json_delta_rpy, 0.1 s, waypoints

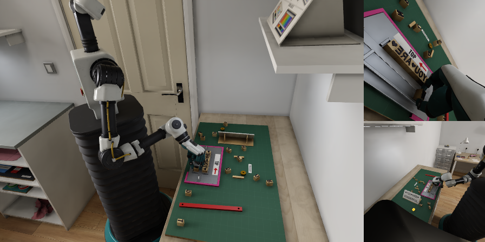R 269 -400 46, -23 -26 -94, 74 -67 1, 10, tips 15 30 124, 16 64 125, 7 45 63, -10 43 56, -22 42 51. Base. Camera -90 -1103 789, 34 78 -52, 89 -45 -9

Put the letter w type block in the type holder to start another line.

{"arm": {"position": {"x": -3.7, "y": 0.3, "z": -3.6}, "grip": 0.00, "thumb": {"thumb_x": 1.0, "thumb_y": 11.5, "thumb_z": -3.0}, "index": {"index_x": 1.9, "index_y": -11.2, "index_z": -3.1}, "middle": {"middle_x": 0.0, "middle_y": -0.5, "middle_z": 0.7}, "ring": {"ring_x": -0.1, "ring_y": 0.3, "ring_z": -0.2}, "little": {"little_x": 0.6, "little_y": -1.0, "little_z": 0.7}}, "base": {"forward": 0.8, "left": 0.0, "turn_left": 0.0}}
